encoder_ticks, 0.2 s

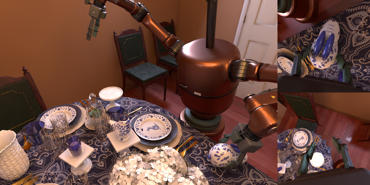R joints 157 76 -116 79 104 -104 -106, 659 -480 446, 25 -33 -91, -79 -61 0, 70. L joints 132 108 -120 120 118 -69 -8, 526 413 62, 4 -31 -95, 59 77 -23, 92. Torso joints 191. Camera 1120 579 723, -51 -67 -54, -78 63 -3
3837,2918,724,2952,3230,870,845,70,3545,3279,682,3416,3395,1264,1955,92,191

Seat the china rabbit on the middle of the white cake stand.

3836,2918,724,2952,3230,870,845,70,3561,3236,716,3425,3415,1260,2021,83,191
